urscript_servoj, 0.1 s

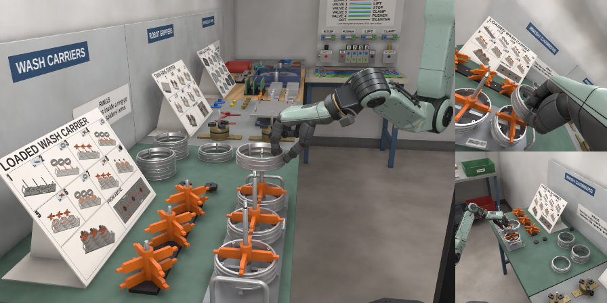R joints -50 -5 122 -49 -89 54, 471 207 172, 29 -11 -95, 91 -26 31, 2, tips 19 48 148, 30 69 150, 7 68 151, -14 52 67. Torso joints 777. Base. Camera 449 1183 543, 16 -92 -35, -99 -16 -2
servoj([-0.8736, -0.0949, 2.1331, -0.8612, -1.5476, 0.9425])
rq_move(251)
set_thumb([0.019, 0.048, 0.148])
set_index([0.030, 0.069, 0.150])
set_middle([0.007, 0.068, 0.151])
set_ring([-0.014, 0.052, 0.067])
set_torso([0.777])
set_base([0.000, 0.000, 0.0000])

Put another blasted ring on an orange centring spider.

servoj([-0.8770, -0.1238, 2.0467, -0.8692, -1.4748, 1.0319])
rq_move(255)
set_thumb([0.022, 0.067, 0.140])
set_index([0.028, 0.056, 0.145])
set_middle([0.006, 0.052, 0.142])
